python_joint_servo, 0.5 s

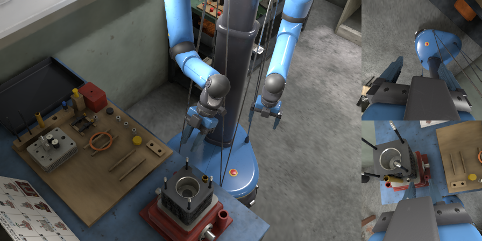R joints -42 10 105 -31 -96 56, 501 7 1022, 53 -20 -82, -38 -92 -2, 36. L joints 1 -44 122 0 -79 -1, 160 216 844, 0 0 -100, 0 -100 0, 94. Torso joints 790. Base. Camera 1190 214 2040, -59 -21 -78, -35 94 2
right.servo_j([-0.725, 0.181, 1.831, -0.533, -1.684, 0.971])
right.gripper.move(0.036)
left.servo_j([0.018, -0.765, 2.137, 0.003, -1.371, -0.020])
left.gripper.move(0.094)
torso.move(0.790)
base.move(0.000, 0.000, 0.000)

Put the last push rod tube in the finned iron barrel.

right.servo_j([-0.482, -0.061, 2.074, -0.446, -1.586, 0.777])
left.servo_j([0.017, -0.765, 2.137, 0.002, -1.369, -0.019])
